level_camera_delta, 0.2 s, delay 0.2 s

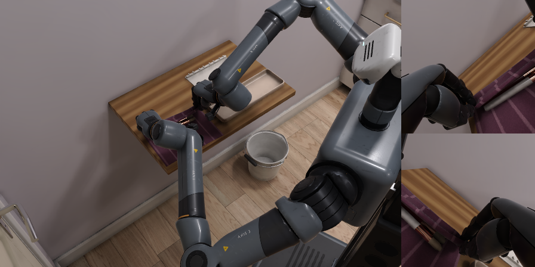R -19 995 926, -17 96 23, -61 -28 74, 0, tips 16 38 124, 24 50 125, 6 47 124, -14 43 56. L -169 996 812, -17 96 22, 51 28 -82, 0, tips 17 -46 121, 24 -57 125, 6 -49 122, -14 -42 57. Base. Camera 1887, -1 78 63, 100 1 0

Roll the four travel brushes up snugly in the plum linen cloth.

R515512481507500505501t504529488i499484493m500489494r500500500 L514513481508500506500t503483491i499514494m500506497r500500500 B500500500
